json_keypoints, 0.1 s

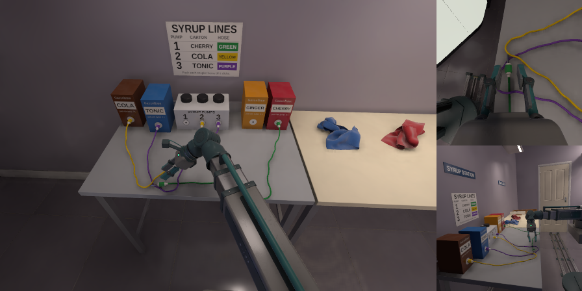R 518 395 901, -11 73 -68, 99 14 0, 30. Base. Head 2 44. Camera 37 173 1523, 72 3 -70, 4 -100 0
{"arm": {"points": [530.7, 307.7, 982.1, 492.9, 391.6, 901.0, 542.7, 398.9, 901.0]}, "base": [0.0, 0.0, 0.000], "head": [0.036, 0.773]}

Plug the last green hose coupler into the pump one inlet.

{"arm": {"points": [529.2, 325.9, 946.3, 488.7, 408.5, 865.2, 538.3, 417.4, 865.1]}, "head": [0.037, 0.773]}
